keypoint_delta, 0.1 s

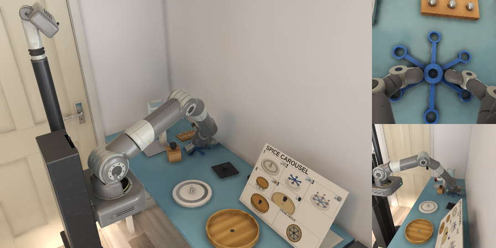R 7 1061 1675, -23 80 56, 86 -10 49, 34, tips 0 -29 158, 30 125 157, 0 28 160, -30 125 157. Camera 1073, -3 47 88, 100 5 0

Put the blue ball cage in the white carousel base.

R500500500506499503494500496t500503500i500500500m500495500r500500500
